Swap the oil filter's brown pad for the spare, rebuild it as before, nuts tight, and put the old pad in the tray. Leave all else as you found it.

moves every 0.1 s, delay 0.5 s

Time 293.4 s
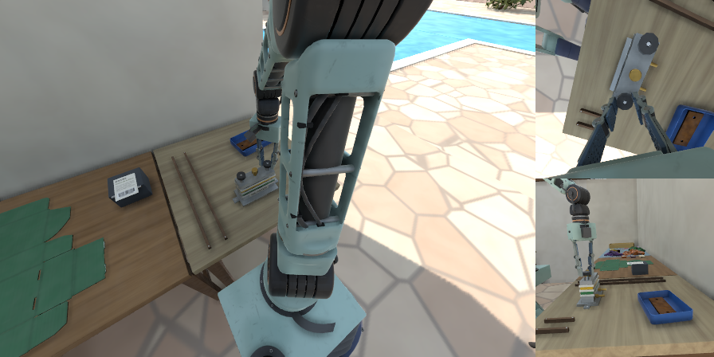C550 R497619370500600500409500541033e511501297

R501500500499557500500
R501500500499557500500
R501500499499558500500
R500500499499559500500
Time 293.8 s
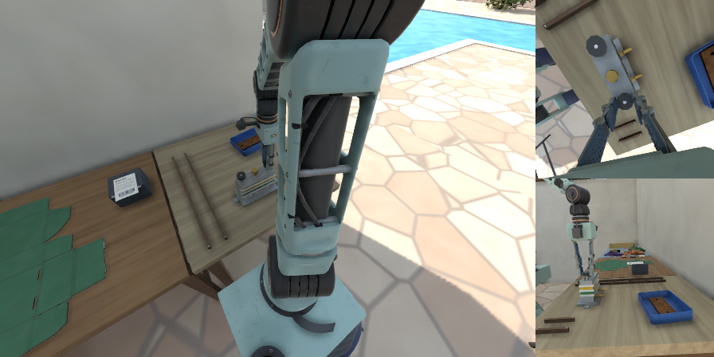C550 R497619370500600500472500596033e509501297

R500500499499559500500
R500500499499558501500
R500500499499557501500e501500501
R500500499499557501500
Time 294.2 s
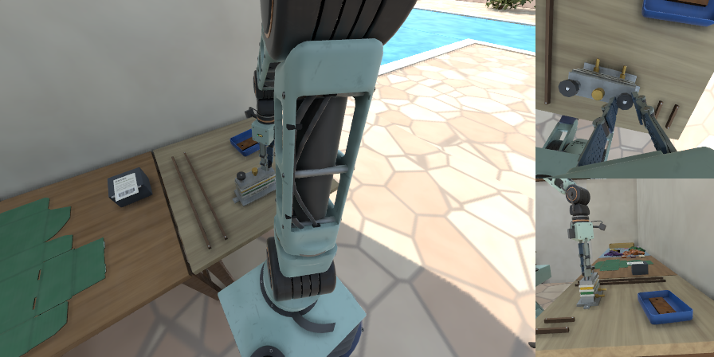C550 R497619370500600501555499583033e508501297

R500500499499559501500
R500500499499556501500
R500500501501480500500
hold
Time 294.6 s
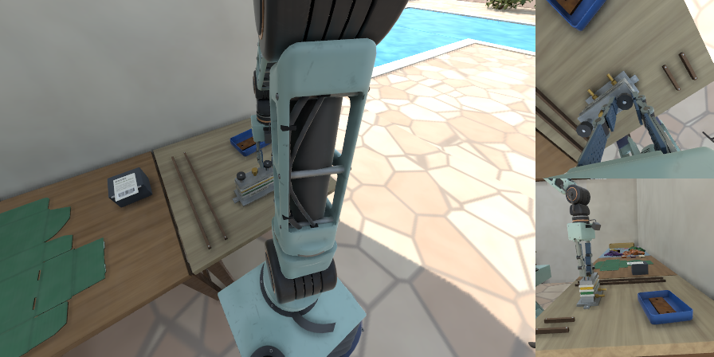C550 R497619370501600501600499509033e507501297

hold
R500500501500496500492
hold
R500500501500509500490
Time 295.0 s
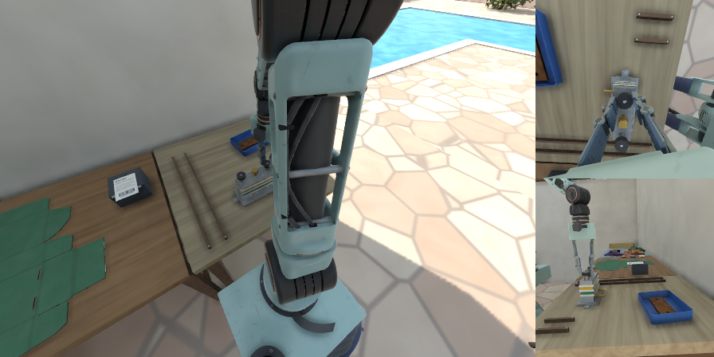C550 R497619370500600500580500440031e506501297

R500500501500527500500
R500500501500532500500
R500500501500519500500
hold
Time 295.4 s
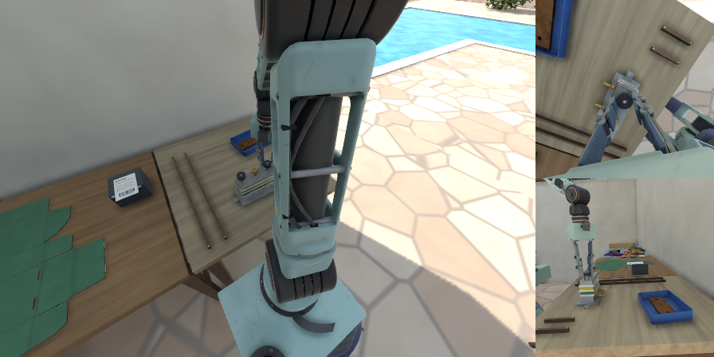C550 R497619370500600500596500473031e507501297

hold
R501500501500502500529
hold
hold
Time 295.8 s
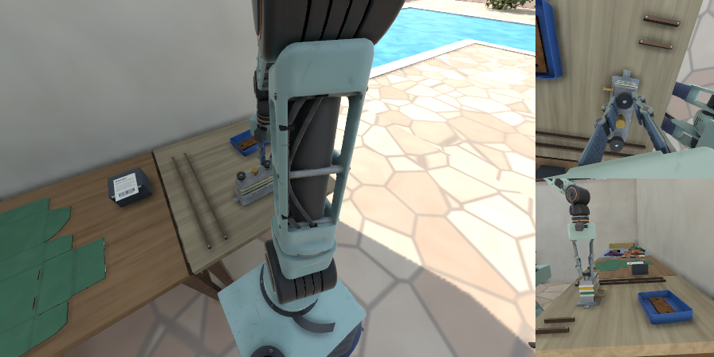C550 R497619370500600500583500444030e506501297

hold
hold
hold
R500498500
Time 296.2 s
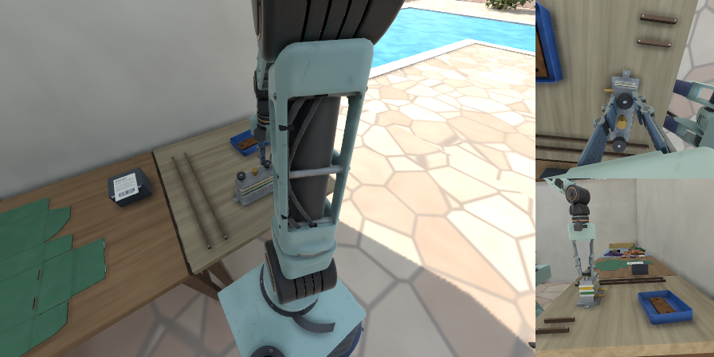C550 R497619370500600500582500443032e506501297

R500488500
R500476500
R503468502
R509466506
R522473514
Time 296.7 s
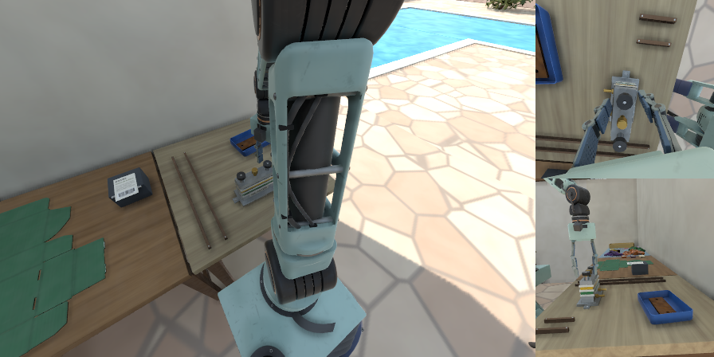C550 R497619370500600500581500442060e506501297

R534482522
R540489527
R542490529
R535492523
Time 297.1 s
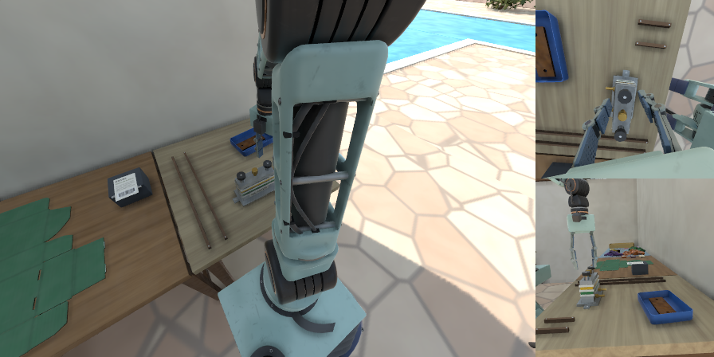C550 R497612371500600500581500442060e507500293

R525494516
R513497508
R504499502
hold
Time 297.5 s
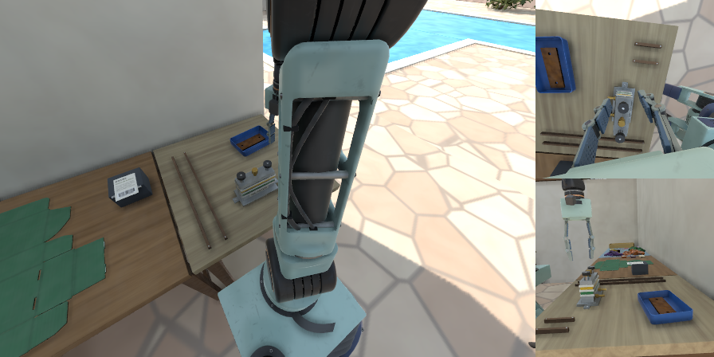C550 R508601378500600500581500442060e509501296

hold
hold
hold
hold
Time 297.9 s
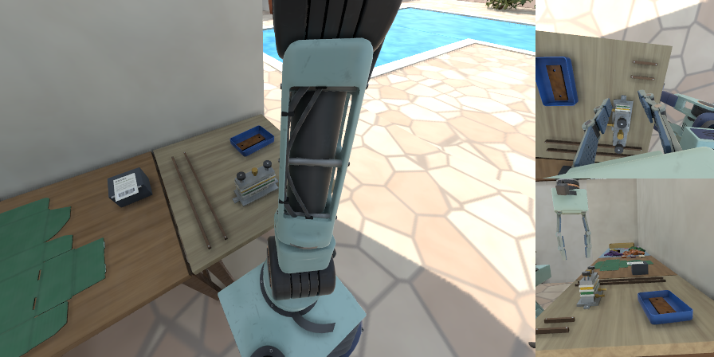C550 R522598387500600500581500442060e510503303

hold
hold
hold
hold
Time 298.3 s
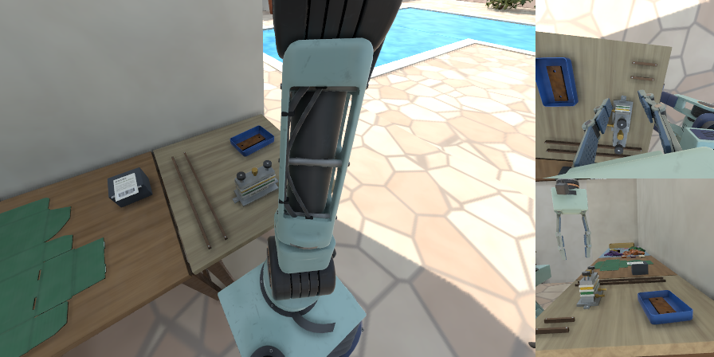C550 R522598387500600500581500442060e510503303

hold
hold
hold
hold
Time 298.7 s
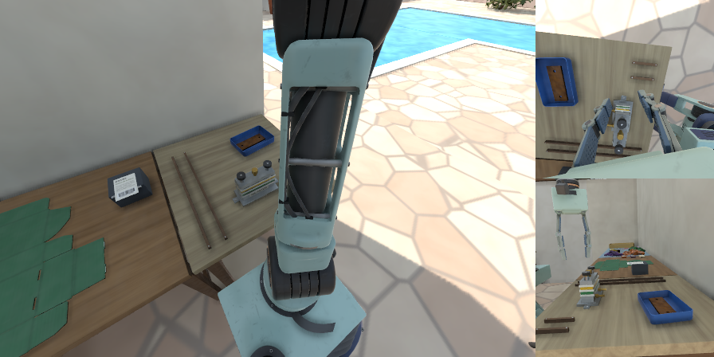C550 R522598387500600500581500442060e510503303

hold
hold
hold
hold
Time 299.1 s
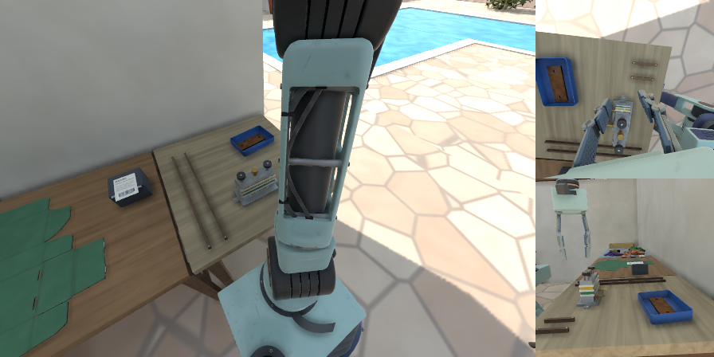C550 R522598387500600500581500442060e510503303

done
